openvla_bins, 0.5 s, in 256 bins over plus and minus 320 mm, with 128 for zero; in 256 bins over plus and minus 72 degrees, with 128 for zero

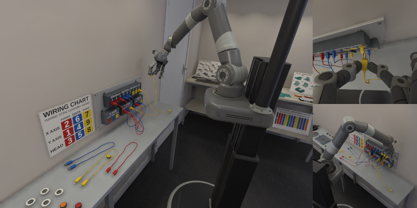R -38 -250 1316, -56 76 33, 54 4 84, 10, tips 0 -18 176, 30 104 173, 0 15 178, -30 98 175. Base. Camera 1523, 6 -91 -41

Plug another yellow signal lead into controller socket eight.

104 139 141 127 128 130 0 128 128 128 128 128 128 128 128 128 128 128 128 128 128 128
